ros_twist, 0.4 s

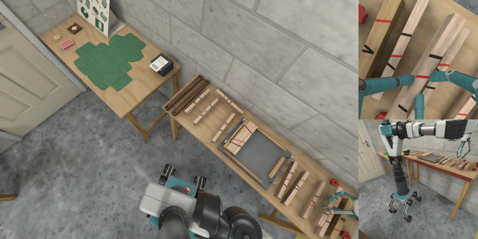R 257 -681 911, 0 0 -100, 42 91 0, 25, tips 0 -13 199, 18 12 200, -18 12 200. Base. Head 20 69. Camera 104 6 1785, 34 13 -93, 34 -94 -1

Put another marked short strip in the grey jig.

twist: {linear: {x: 0.063, y: 0.138, z: 0.100}, angular: {x: 0.12, y: -0.02, z: 0.00}}
gripper: {position: 0.010}
thumb: {thumb_x: 0.000, thumb_y: 0.000, thumb_z: 0.000}
index: {index_x: 0.000, index_y: 0.000, index_z: 0.000}
middle: {middle_x: 0.000, middle_y: 0.000, middle_z: 0.000}
cmd_vel: {linear: {x: 0.000, y: 0.000}, angular: {z: 0.000}}
head: {pan: 0.00, tilt: 0.00}
